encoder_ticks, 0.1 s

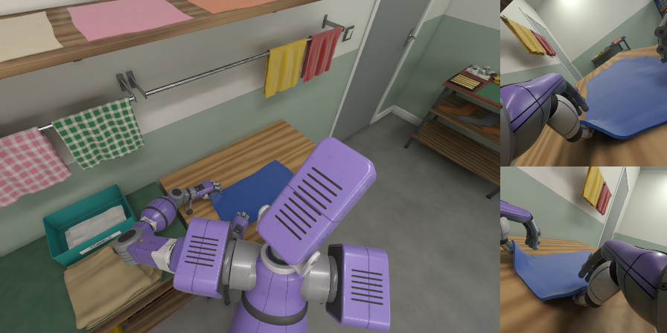R joints 48 -8 -88 91 -49 -100 104, 377 177 39, 58 16 -80, 79 -35 50, 26, tips 15 26 124, 21 67 125, 4 68 125, -13 68 122. L joints 35 65 -30 88 142 -31 -89, 507 304 40, 36 -35 -86, -62 60 -50, 26, tips 15 -27 124, 21 -67 125, 4 -68 125, -13 -68 122. Torso joints 435. Base. Camera -163 54 1052, 65 8 -75, 15 -99 2
2590,1954,1042,3086,1490,909,3231,26,15,26,124,21,67,125,4,68,125,-13,68,122,2447,2788,1704,3046,3660,1694,1035,26,15,-27,124,21,-67,125,4,-68,125,-13,-68,122,435,0,0,2048

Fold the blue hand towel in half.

2587,1931,1036,3088,1484,888,3216,30,15,23,124,21,69,125,4,70,125,-13,71,122,2399,2810,1756,3067,3664,1683,1042,31,15,-24,124,21,-70,125,4,-71,125,-13,-71,122,436,0,0,2048
